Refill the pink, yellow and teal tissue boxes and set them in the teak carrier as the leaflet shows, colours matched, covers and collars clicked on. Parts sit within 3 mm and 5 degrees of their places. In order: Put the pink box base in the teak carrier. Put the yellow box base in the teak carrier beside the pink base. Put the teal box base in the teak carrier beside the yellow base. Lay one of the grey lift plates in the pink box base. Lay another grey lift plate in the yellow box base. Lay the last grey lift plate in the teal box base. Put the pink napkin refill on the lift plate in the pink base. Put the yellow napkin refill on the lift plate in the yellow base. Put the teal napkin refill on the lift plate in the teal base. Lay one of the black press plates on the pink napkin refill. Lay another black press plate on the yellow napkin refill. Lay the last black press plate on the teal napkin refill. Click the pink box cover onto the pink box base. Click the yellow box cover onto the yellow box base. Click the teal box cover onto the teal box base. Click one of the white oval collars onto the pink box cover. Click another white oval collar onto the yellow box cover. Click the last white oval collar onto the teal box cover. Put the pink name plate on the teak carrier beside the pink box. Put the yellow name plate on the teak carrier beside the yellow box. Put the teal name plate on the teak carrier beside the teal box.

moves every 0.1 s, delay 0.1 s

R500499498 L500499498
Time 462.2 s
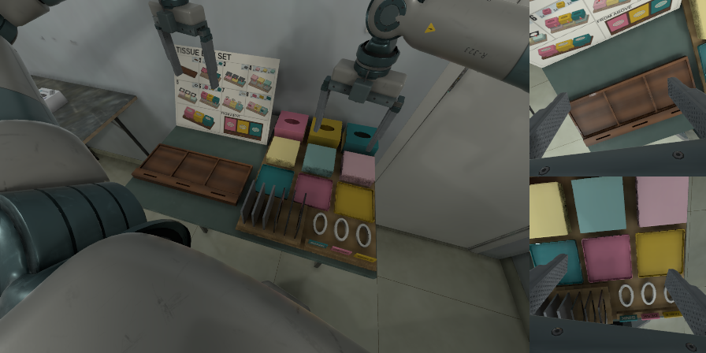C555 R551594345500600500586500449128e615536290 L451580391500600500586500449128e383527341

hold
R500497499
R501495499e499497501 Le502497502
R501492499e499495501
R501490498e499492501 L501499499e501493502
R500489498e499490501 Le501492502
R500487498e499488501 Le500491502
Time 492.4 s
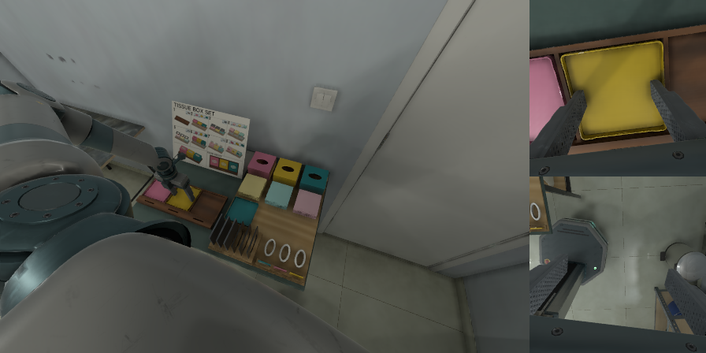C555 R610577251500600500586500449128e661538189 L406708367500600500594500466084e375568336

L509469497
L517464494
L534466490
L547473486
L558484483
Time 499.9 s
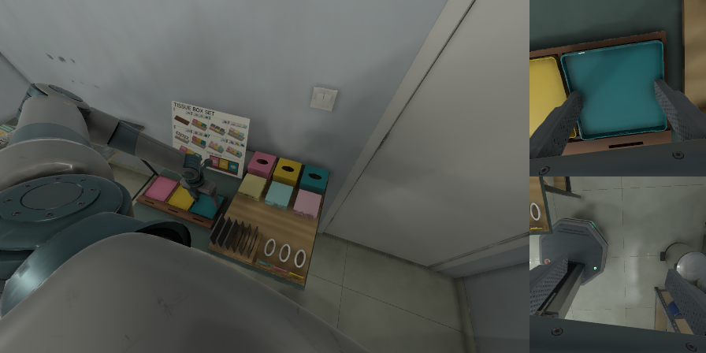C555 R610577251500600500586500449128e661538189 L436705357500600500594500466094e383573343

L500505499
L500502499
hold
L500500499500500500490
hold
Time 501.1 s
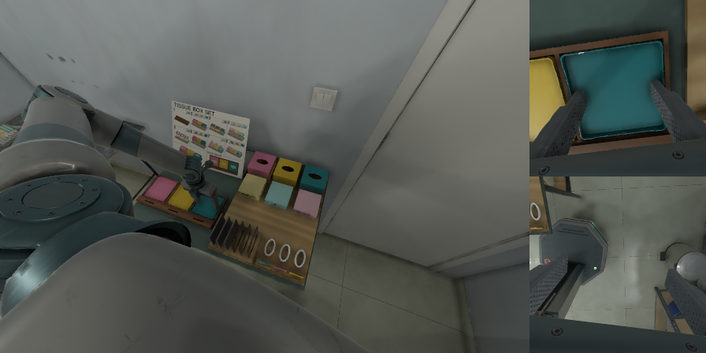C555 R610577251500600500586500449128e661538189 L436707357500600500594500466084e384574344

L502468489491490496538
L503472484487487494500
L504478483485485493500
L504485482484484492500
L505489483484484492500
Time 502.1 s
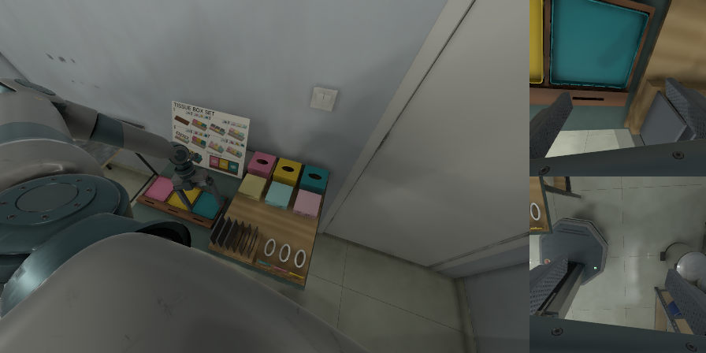C555 R610577251500600500586500449128e661538189 L439694345523592468597478507122e376567338

L506496484484484492500
L506497484484484493500
L506496485484484493500
L507496485484484492500
L506496485484483492500
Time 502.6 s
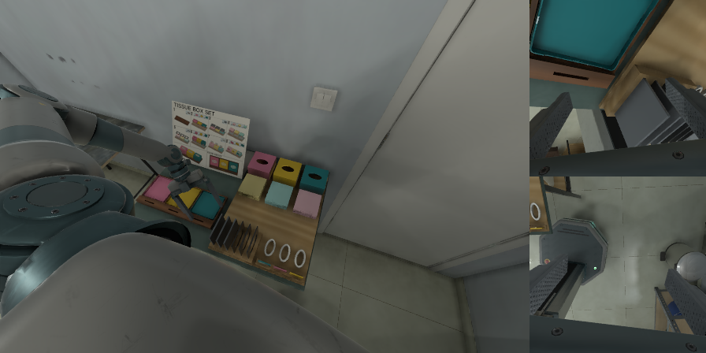C555 R610577251500600500586500449128e661538189 L441693339541580456590473534122e375569337

L506496485484483492500
L506496486484483492500
L506495486484484492500
L506495487485484492500
L505496488486486493500
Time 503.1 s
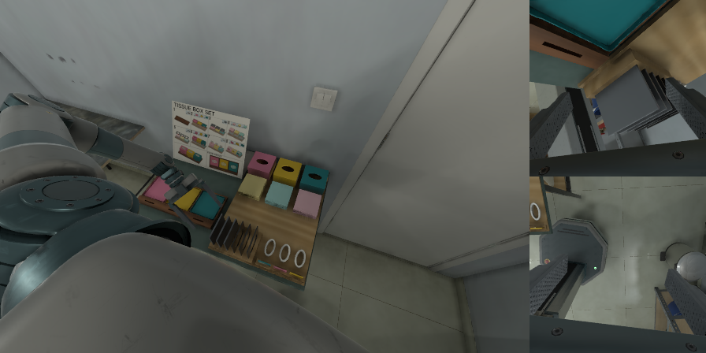C555 R610577251500600500586500449128e661538189 L444691334560564452576475560122e375574335

L505497490488488494500e499513494
L504497491490490495500e495516489
L503497492491490496500e491519483
L502498492491490496500e489519479
L502498492491490496500e490520479
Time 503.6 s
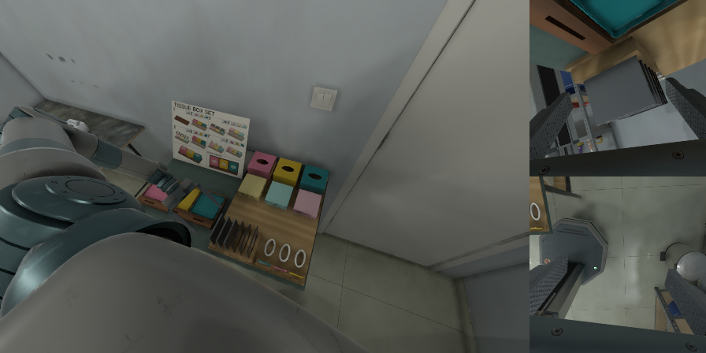C555 R610577251500600500586500449128e661538189 L446690330572551453563480575122e374579332

L503498492491490495500e491521478
L503498492490490495500e491523476
L503498492489489495500e490525472
L504499491488488494500e490526468
L504500491487486494500e491531464
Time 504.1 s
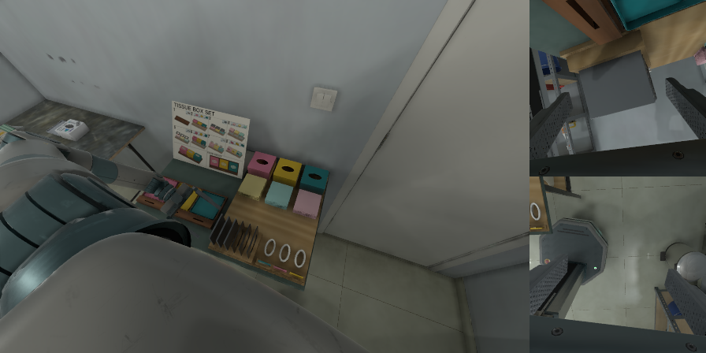C555 R610577251500600500586500449128e661538189 L447690327581539458550488586122e370588323

L504502491487486493500e493532463
L502505492489488494500e497532467
L501505494492491496500e499524476
L501504496
L501502498498497499500
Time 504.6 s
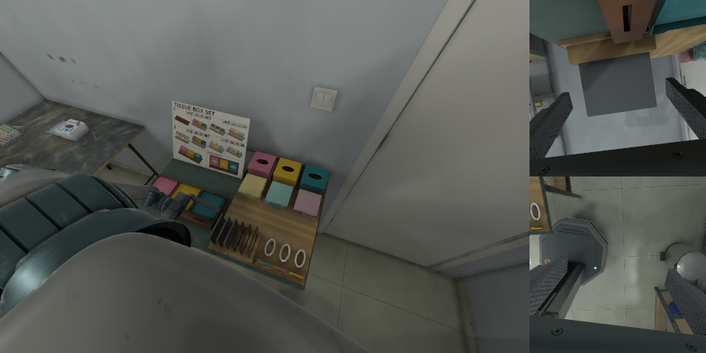C555 R610577251500600500586500449128e661538190 L448691325590527467535499594122e367599310

hold
hold
hold
L504498497
L509498496e500503497
L512498495e500505495
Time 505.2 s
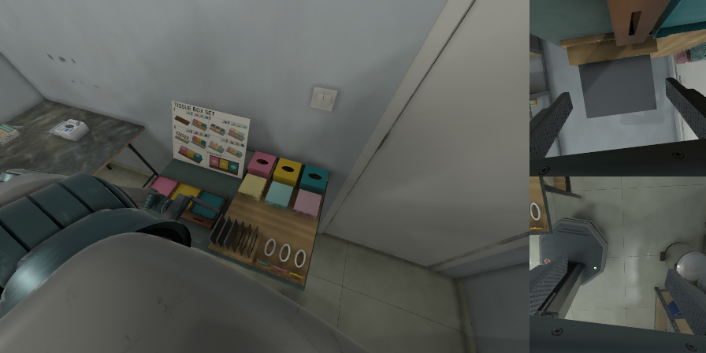C555 R610577251500600500586500449128e661538190 L449692324591526468533500594122e367601308

L513498495e500506494
L511499496e500506494
L509499496e500506494
L507499497e500506493
L505499497e500505494
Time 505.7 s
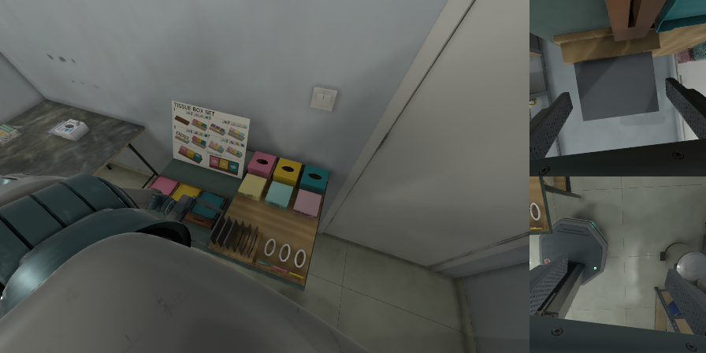C555 R610577251500600500586500449128e661538190 L453691323591526468533500594122e367603305

Le500504495
hold
hold
hold
hold
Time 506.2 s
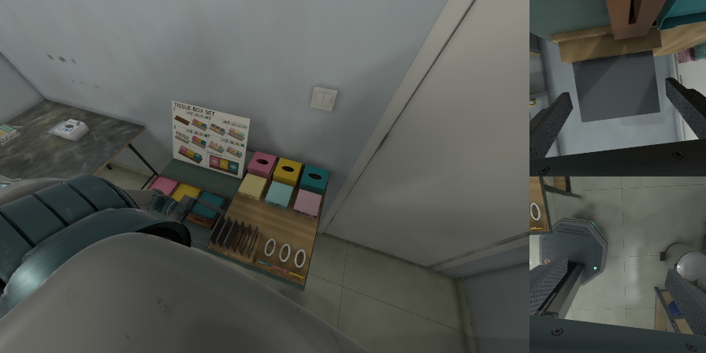C555 R610577252500600500586500449128e661538190 L454691323591526468533500594122e367604303

L500499499500500500468
hold
hold
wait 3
L500490499e496495498
L500479499e491488496
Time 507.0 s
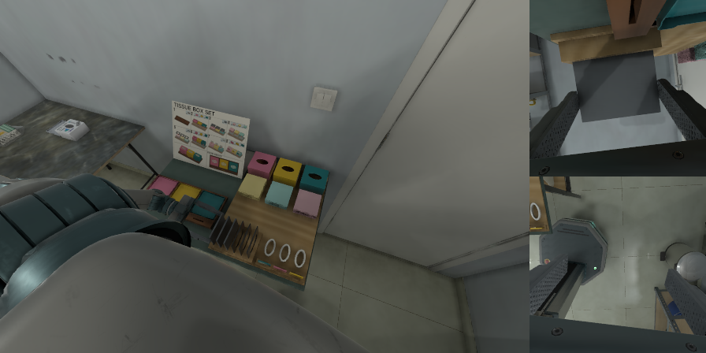C555 R610577251500600500586500449128e661538190 L454691322591526468533500594103e367604303

L499465499e484477493
L497456501500500501500e481469493
L488458508502500506500e479459497
L477467516504500512500e480451502
L468483523507501517500e485454507
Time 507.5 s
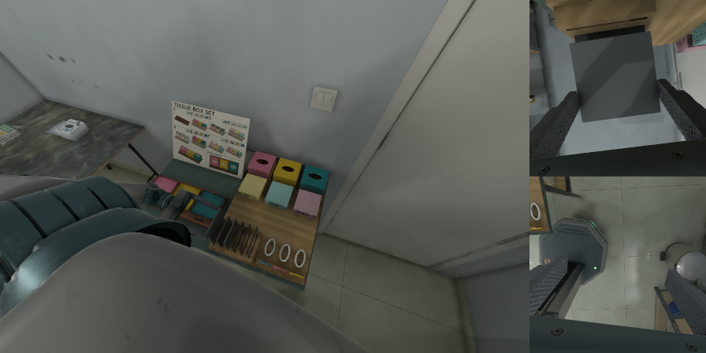C555 R610577251500600500586500449128e661538190 L454681323591527468533500594103e361594301

L463496528508501520500e489458508
L460507530508501522500e493466508
L458512531508500523500e495472506
L457514531509500524500e496477504
L456515531509500524500e497480504
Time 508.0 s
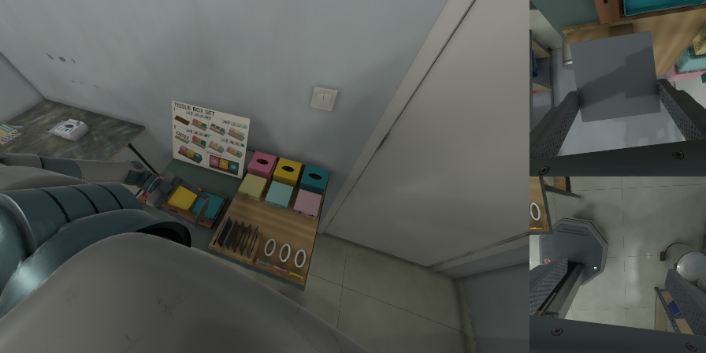C555 R611577252500600500586500449128e661538190 L441676333580552471534500594103e356577304

L456515532509500524500e498484504
L456515532509500524500e499488504
L456514532509500524500e500491504
L455514533509500524500e501495504
L454513533509500524500e501497503
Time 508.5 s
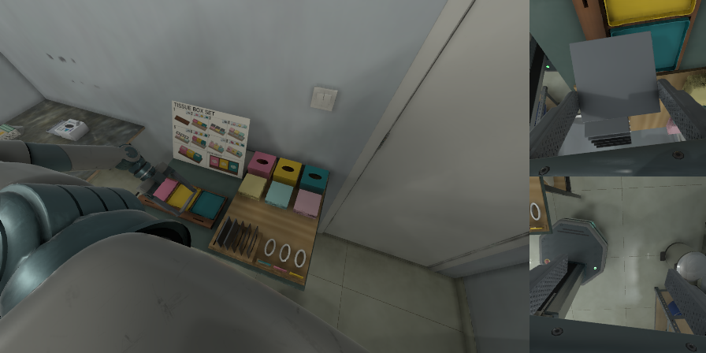C555 R611577251500600500586500449128e661538190 L421683347556580480534500594103e355572305

L454512533509500525500e502500505
L454512533510500525500e503502506
L454512533510500525500e504505507
L453512532509500525500e506504511
L453512532509500524500
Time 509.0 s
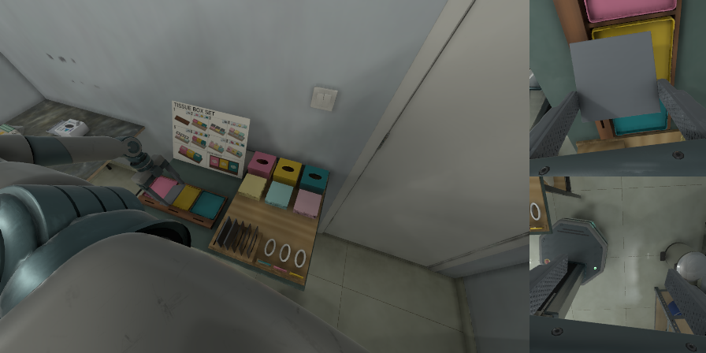C555 R610577251500600500586500449128e661538190 L404689359529595489534500594103e356572307

L453513532509500524500
L455514531509500524500
L462515526508500520500
L472515519506500515500
L484511510
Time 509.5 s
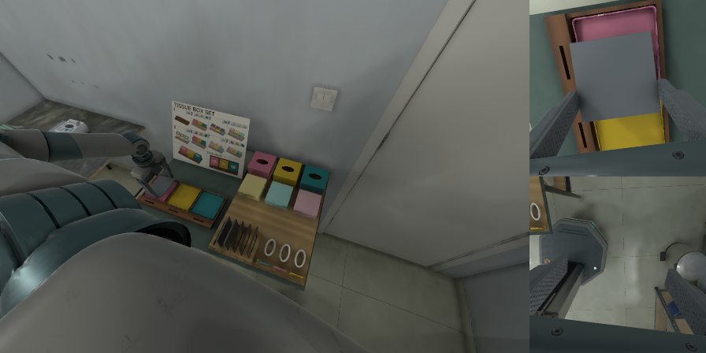C555 R610577251500600500586500449128e661538189 L384695374494600502534500594103e359574313

hold
hold
hold
hold
hold
L501504498
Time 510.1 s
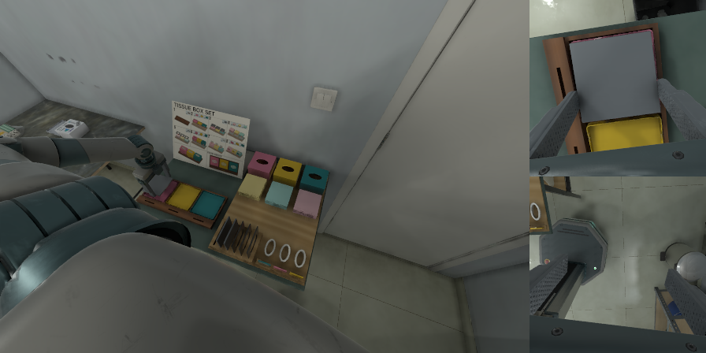C555 R610577251500600500586500449128e661538190 L380698377486599505534500594103e361579312

L501510498
L501513498
L501513499
L501511499
L501509499
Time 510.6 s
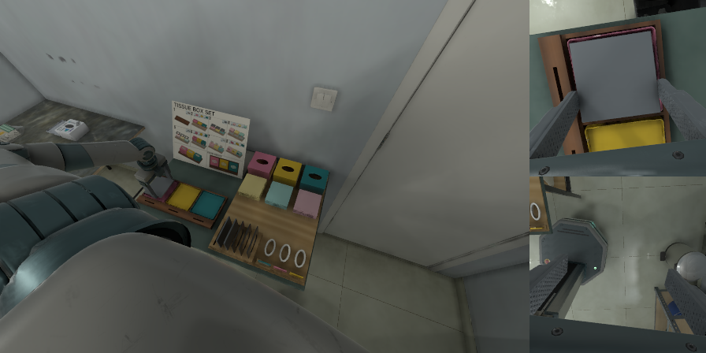C555 R610577251500600500586500449128e661538189 L380702377487599505534500594103e361584311

L501507499
L500504499
hold
L499500499500500501510
L500499499500500500507
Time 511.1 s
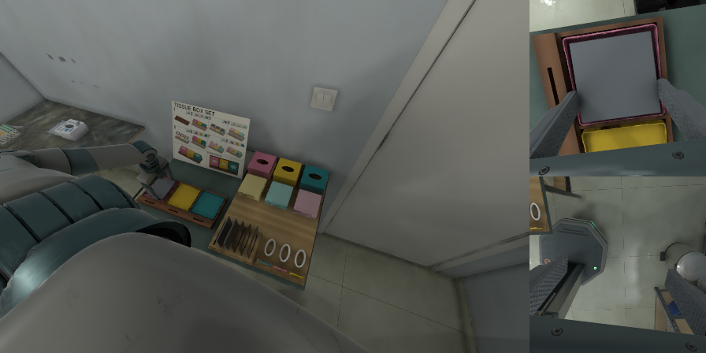C555 R610577251500600500586500449128e661538189 L381705377486599505534500594103e362588310

hold
L500499499
hold
hold
hold
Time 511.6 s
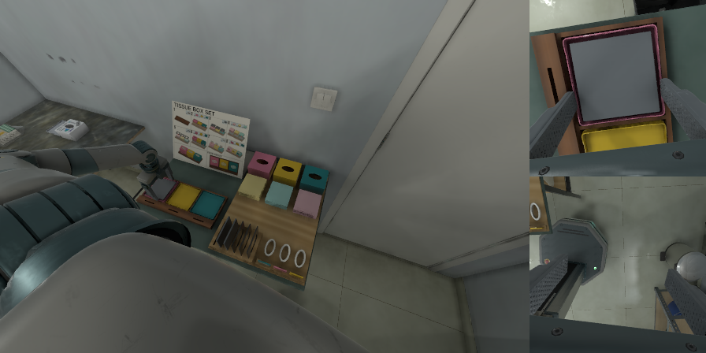C555 R610577251500600500586500449128e661538190 L381705377486599505534500594109e362588310

hold
hold
L501490498
L504480495500500498512
L514472488498500493500
L526470480495500487500e492449513
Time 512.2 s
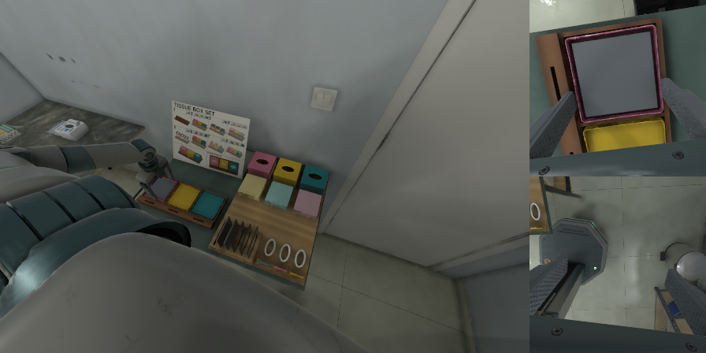C555 R610577251500600500586500449128e661538189 L381702376487599505534500594122e362585311

L537475472493500482500
L543482469492500478500
L547489466491500477500
L547493466491500476500
L547495465491500476500
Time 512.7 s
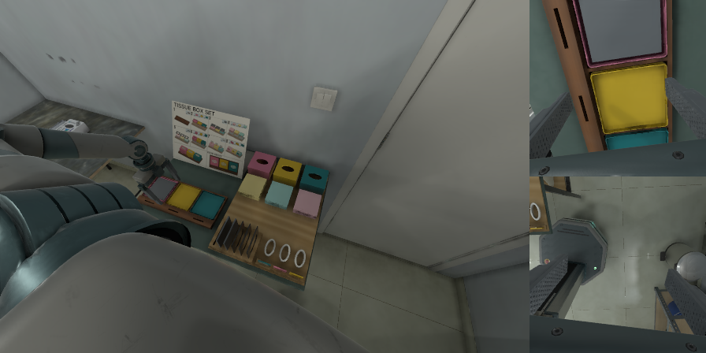C555 R610577251500600500586500449128e661538190 L394694367510599497534500594122e359569314

L546496464491500475500
L546496465491500475500
L546495466491500475500
L546495466491500476500
L546495466492500476500
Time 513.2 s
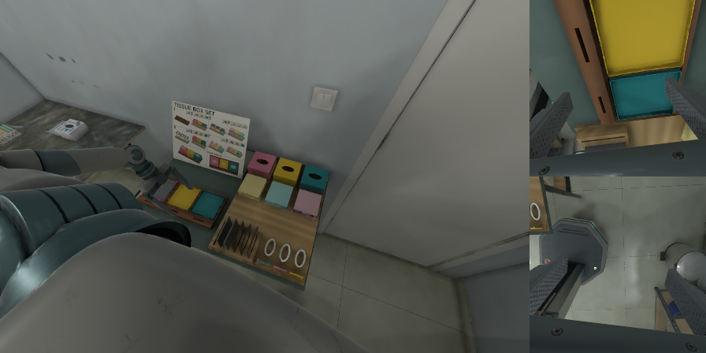C555 R611577251500600500586500449128e661538190 L415693352545588484534500594122e356580303

L546495466492500476500
L545494466492500476500
L544494466491500476500
L544493467491500476500
L544493467491500476500
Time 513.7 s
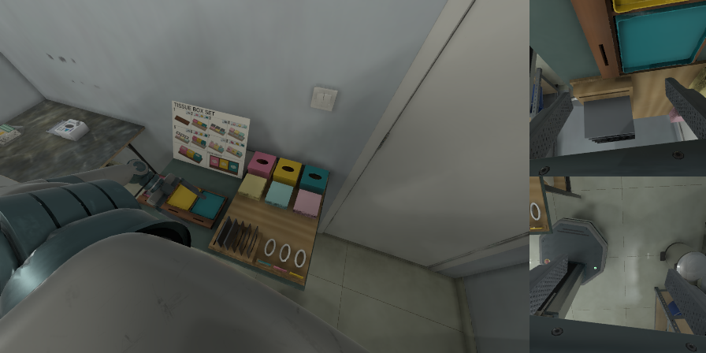C555 R611577252500600500586500449128e661538190 L431691340568569475534500594122e359596292

L544494466491500476500
L542495467492500476500
L541498468492500477500
L534502473493500481500
L525506480495500485500
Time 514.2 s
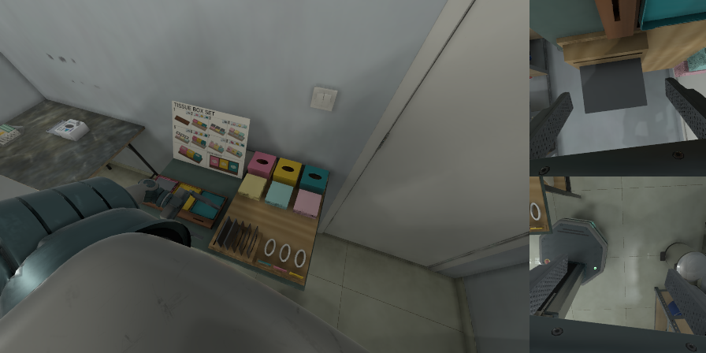C555 R611577252500600500586500449128e661538190 L450689326588536468534500594122e366614283

L515506488497500491500
hold
hold
hold
hold
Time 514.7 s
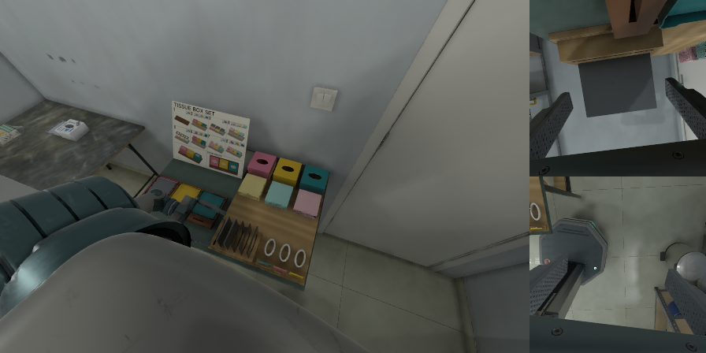C555 R611577252500600500586500449128e661538190 L456691322591526467534500594122e373622280

hold
L499499499
L498499499
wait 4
L504499498
L509499496e500499501
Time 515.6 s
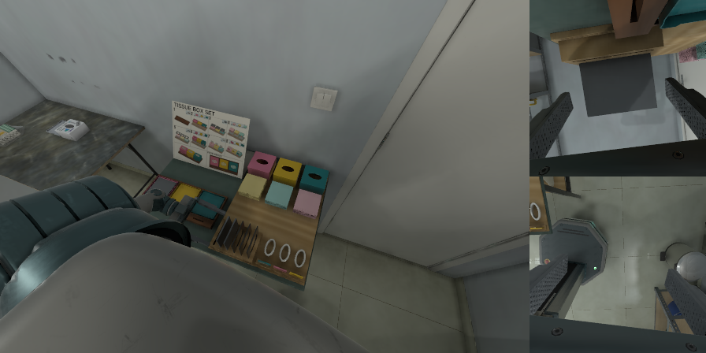C555 R611577252500600500586500449128e661538190 L455691322591526467534500594122e372622280

L512499495
L512499495
L511499496
L509499496
L507499497
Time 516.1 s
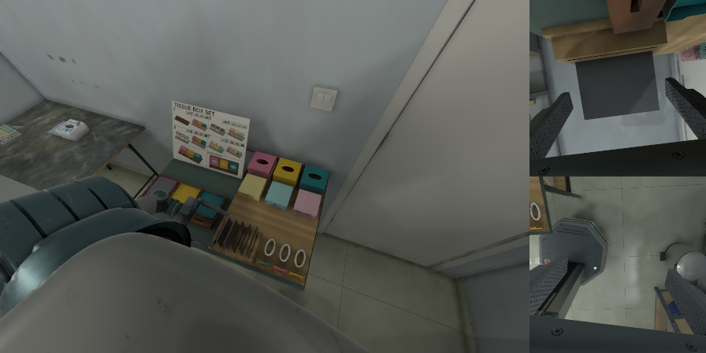C555 R610577252500600500586500449128e661538190 L459691321591526467534500594122e373622280

L504500498
L502500498
hold
L500499499500500500468
hold
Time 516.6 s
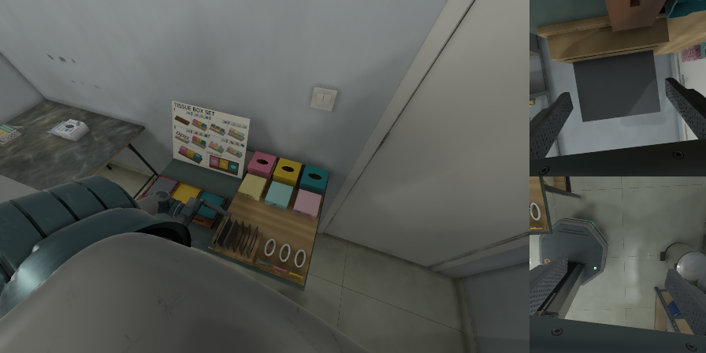C555 R610577252500600500586500449128e661538190 L461691320591526467534500594122e373623280

hold
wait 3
L500490499
L500479499
L499465499
L497457500500500501500
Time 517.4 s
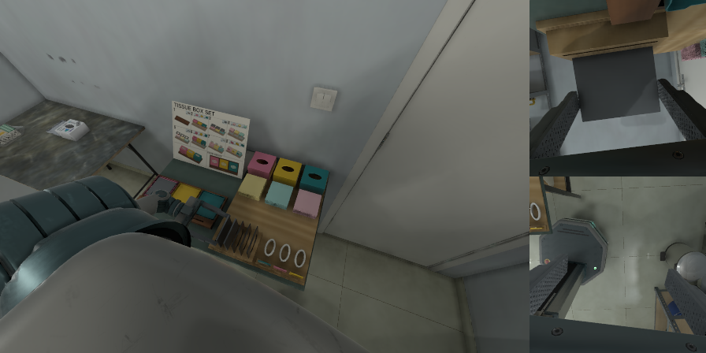C555 R610577252500600500586500449128e661538190 L461689320591526467534500594103e372622279

L491460507502500507500
L484470514505500513500
L478485521507500519500
L475497524508500521500
L473506526508500522500
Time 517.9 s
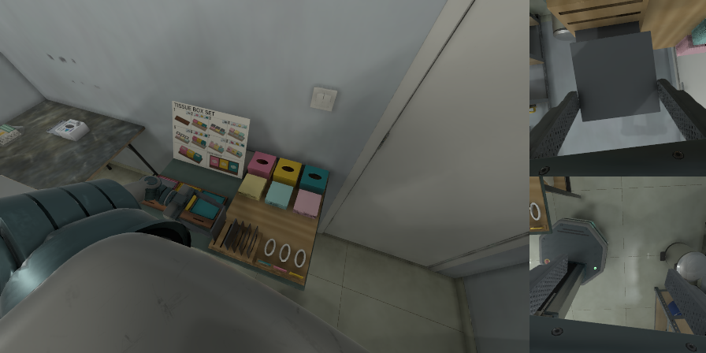C555 R611577252500600500586500449128e661538190 L457676324587538469534500594103e361606282

L472510526509500523500
L471513526509500523500
L470514526509500524500
L470514527509500524500
L470514527509500524500
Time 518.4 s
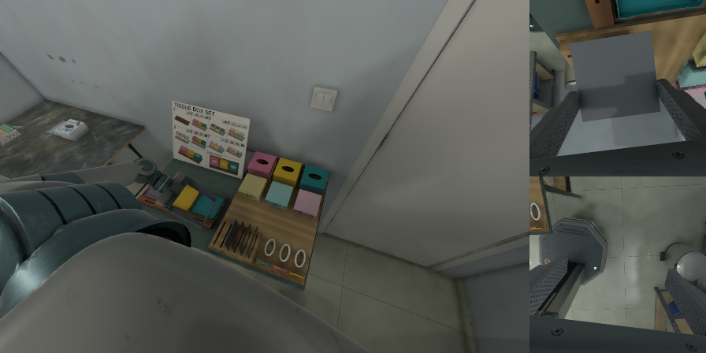C555 R611577252500600500586500449128e661538190 L446680334570567475534500594103e356589293

L470513527509500524500
L470513527509500524500
L470513526509500524500
L469512526509500524500
L468511527509500523500
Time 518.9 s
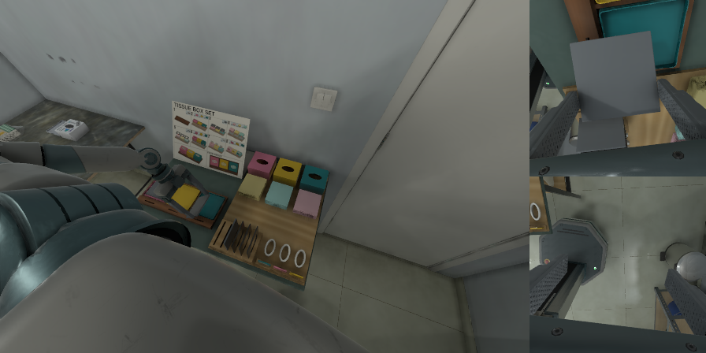C555 R610577251500600500586500449128e661538190 L434686345543589484534500594103e357574309

L468510527509500523500
L467511527509500524500
L467512527509500524500
L468513528509500524500
L469514527509500524500
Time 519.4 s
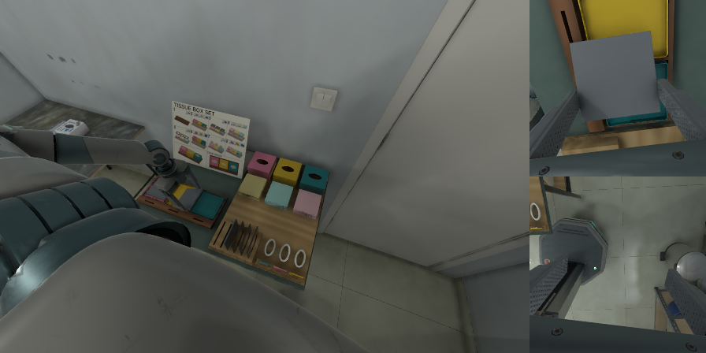C555 R610577251500600500586500449128e661538189 L421691356512599495534500594103e360574315

L475515523508500520500
L481515517506500516500
L489511509
L495506503502500505500
hold
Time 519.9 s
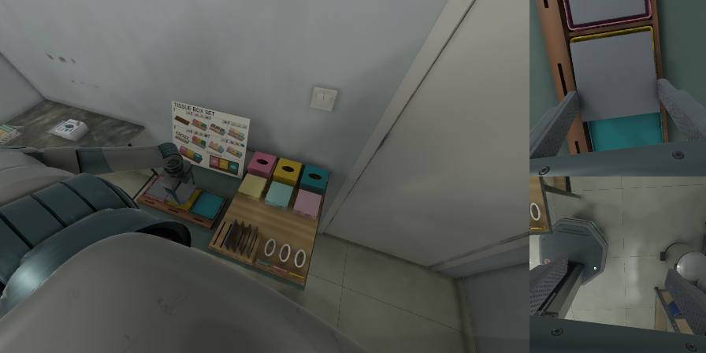C555 R610577251500600500586500449128e661538189 L411697365488599504534500594103e364589313

hold
hold
hold
L500505499
L499510499
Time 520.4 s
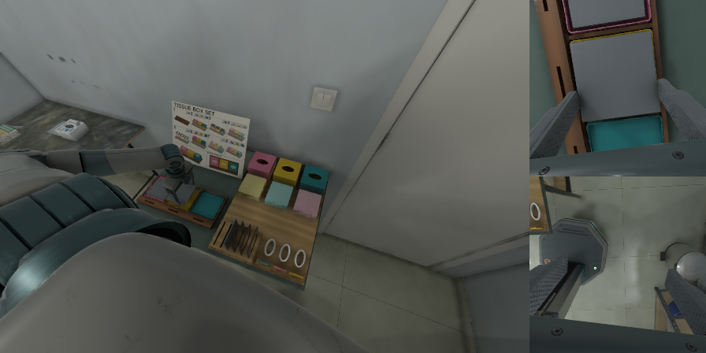C555 R610577251500600500586500449128e661538190 L411698366485599505534500594103e365590313

L499514498
L500513499
L500511499
L500509499
L500507499
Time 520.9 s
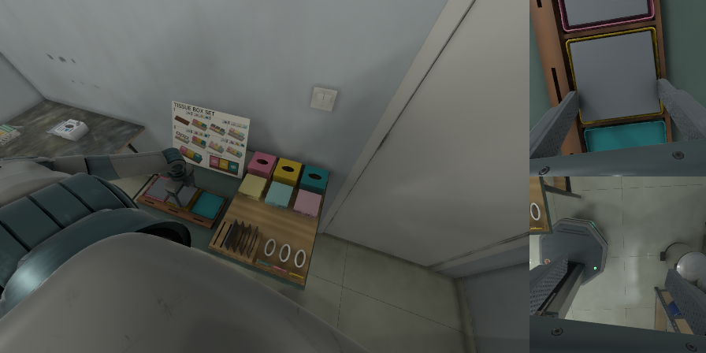C555 R610577251500600500586500449128e661538189 L410703366485599505534500594103e366595312

L500505499
hold
L500500499500500500510
L500499499500500500507
hold
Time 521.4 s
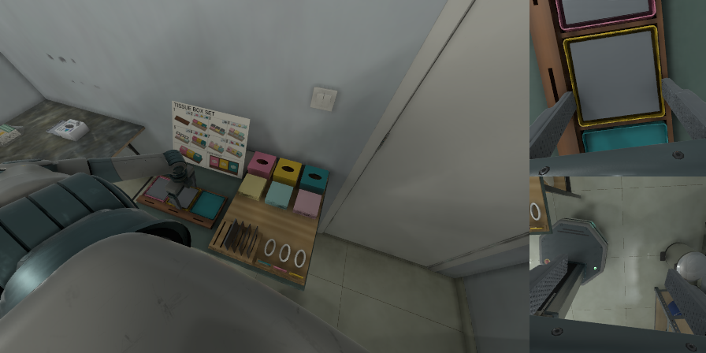C555 R610577251500600500586500449128e661538190 L410705366485599505534500594113e367597311

hold
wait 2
L501490498500500499500
L503481495499500497512
L511473489497500491500
L520472481495500485500
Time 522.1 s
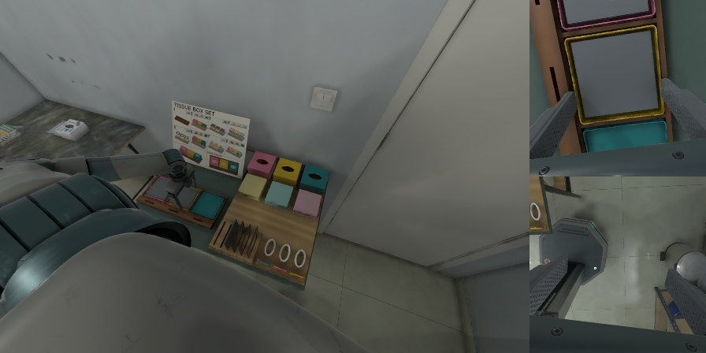C555 R610577251500600500586500449128e661538189 L411704366485599505534500594110e366595312

L527476475493500480500
L530482472492500478500
L532489471491500477500
L532493471491500476500
L532495471491500476500
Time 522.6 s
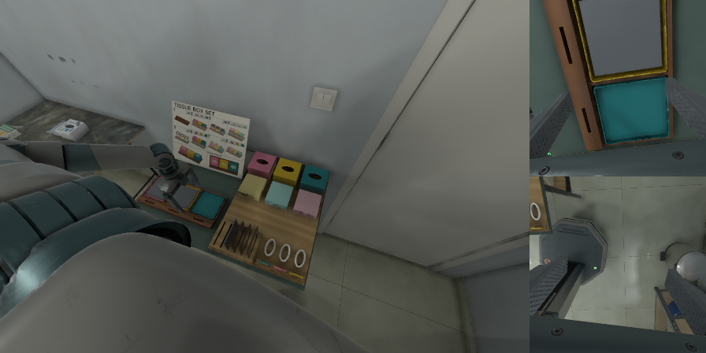C555 R610577251500600500586500449128e661538190 L421695357510599496534500594122e361580313

L532495472491499476500
L531496472492499476500
L531496472492499476500
L531496472492500476500
L531495472492500476500
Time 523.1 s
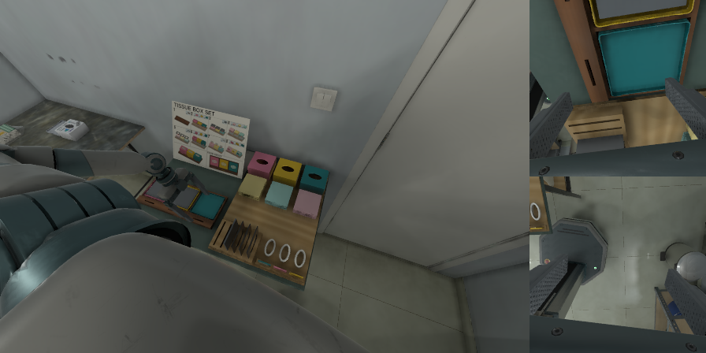C555 R610577251500600500586500449128e661538189 L433693345542590485534500594122e358580307

L531494472492500476500
L531494472492500476500
L530494472491500476500
L530494472491500476500
L529494472491500477500
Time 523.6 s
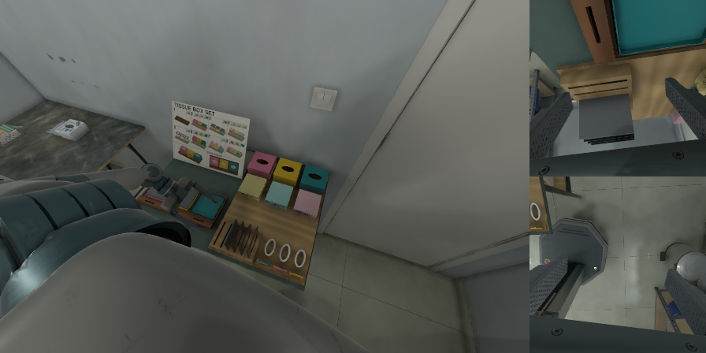C555 R610577251500600500586500449128e661538190 L446692334568569476534500594122e359596294

L529494472492500477500
L529496472492500477500
L527498473492500477500
L523502478493500480500
L518505483495500485500
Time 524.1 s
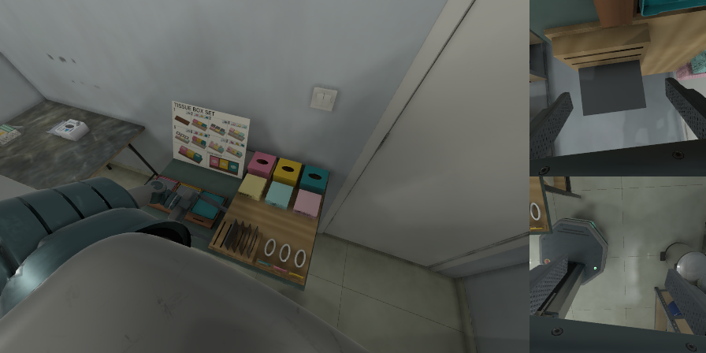C555 R611577252500600500586500449128e661538190 L458690324586540469534500594122e367614283

L511505490497500491500
L505503494
hold
hold
hold
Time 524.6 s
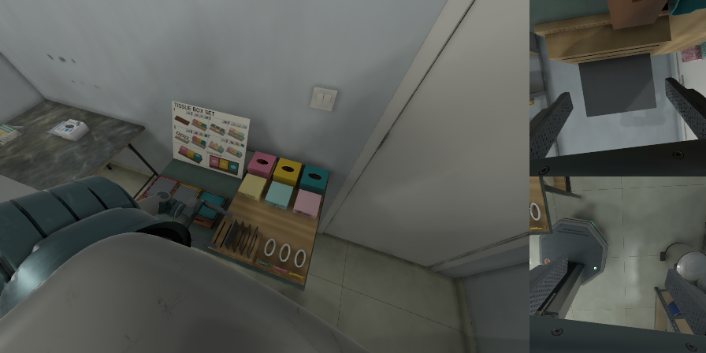C555 R610577252500600500586500449128e661538190 L462691319591526468534500594122e373622280

L504499498
L509499496
L512499495
L512499495
L510500495
L509500496
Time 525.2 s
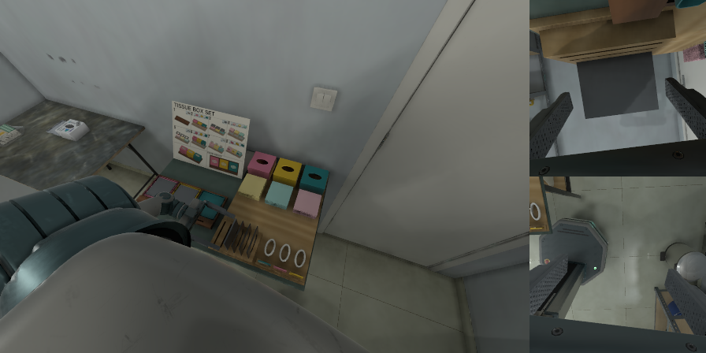C555 R610577252500600500586500449128e661538190 L465691318591526467534500594122e373623280

L507499496
hold
L502499498
hold
L500500499500500500468
